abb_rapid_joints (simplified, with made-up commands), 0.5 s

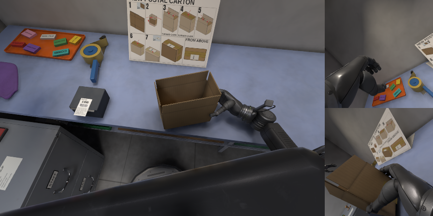R joints -18 34 6 90 137 -55 -19, 348 -259 893, 7 100 0, 100 -7 0, 96, tips 16 -18 120, 21 105 124, 4 104 126, -13 104 122, -28 99 105. L joints 83 74 -68 103 69 -35 23, 572 351 1204, 55 -14 -82, -79 21 -57, 44, tips 15 -17 124, 21 -76 125, 4 -76 126, -12 -77 121, -28 -79 109. Torso joints 354. Base. Head -12 60. Camera 58 -13 1428, 48 -10 -87, -21 -98 0
T_ROB_R: MoveAbsJ [-18.3,34.5,5.6,90.1,137.1,-55.1,-19.0], v10, fine, tool0;
T_ROB_R: g_MoveTo 96.0;
T_ROB_R: Set_thumb [15.9,-17.6,120.2];
T_ROB_R: Set_index [21.4,105.5,124.3];
T_ROB_R: Set_middle [4.1,103.6,126.1];
T_ROB_R: Set_ring [-12.5,103.7,122.4];
T_ROB_R: Set_little [-27.6,99.2,104.7];
T_ROB_L: MoveAbsJ [82.8,74.4,-68.0,102.6,68.7,-35.5,22.5], v10, fine, tool0;
T_ROB_L: g_MoveTo 44.1;
T_ROB_L: Set_thumb [15.1,-17.3,124.1];
T_ROB_L: Set_index [20.9,-76.5,125.4];
T_ROB_L: Set_middle [4.3,-76.3,125.5];
T_ROB_L: Set_ring [-12.4,-76.7,121.4];
T_ROB_L: Set_little [-27.7,-79.2,109.5];
Set_torso [353.8];
Set_base [0.0,0.0,0.0];
Set_head [-11.9,60.3];

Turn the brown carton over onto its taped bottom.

T_ROB_R: MoveAbsJ [-17.7,33.7,5.2,88.5,136.9,-56.0,-19.9], v20, fine, tool0;
T_ROB_R: g_MoveTo 92.1;
T_ROB_R: Set_thumb [13.9,0.4,124.2];
T_ROB_R: Set_index [20.7,83.4,128.9];
T_ROB_R: Set_middle [5.2,92.4,126.7];
T_ROB_R: Set_ring [-12.5,97.7,123.4];
T_ROB_R: Set_little [-27.6,99.1,104.7];
T_ROB_L: Set_thumb [15.0,-17.4,124.1];
T_ROB_L: Set_ring [-12.7,-77.3,121.0];
Set_base [0.0,0.1,0.0];
